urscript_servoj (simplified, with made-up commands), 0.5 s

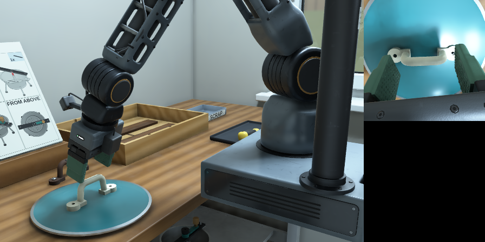R joints -54 28 117 -39 28 80, 362 324 91, 36 -1 -93, 13 -99 6, 72. Torso joints 519. Base. Camera -207 797 368, 56 -79 -25, -81 -58 -1
servoj([-0.9462, 0.4896, 2.0439, -0.6813, 0.4885, 1.3910])
rq_move(59)
set_torso([0.519])
set_base([0.000, 0.000, 0.0000])

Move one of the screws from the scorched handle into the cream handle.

servoj([-0.6925, 0.6756, 1.6834, -0.1395, 0.6662, 0.0724])
rq_move(205)
set_base([0.000, 0.000, 0.0001])
